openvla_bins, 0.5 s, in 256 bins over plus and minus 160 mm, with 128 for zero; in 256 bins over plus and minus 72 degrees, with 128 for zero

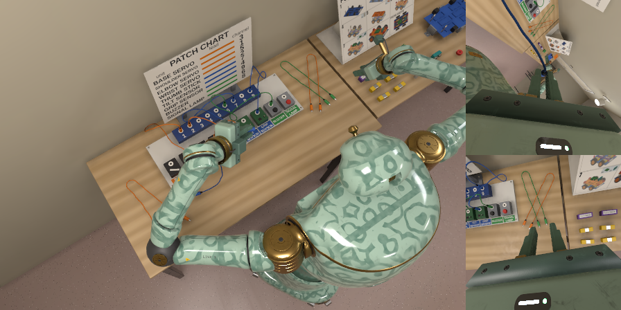R 463 -306 1365, -31 -5 95, 79 -57 23, 26. L 40 -65 1028, 55 -38 75, -2 -90 -44, 11. Base. Camera 1412, 1 -36 -93

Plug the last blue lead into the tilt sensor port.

128 128 128 128 128 128 60 184 136 217 110 135 152 0 128 128 128
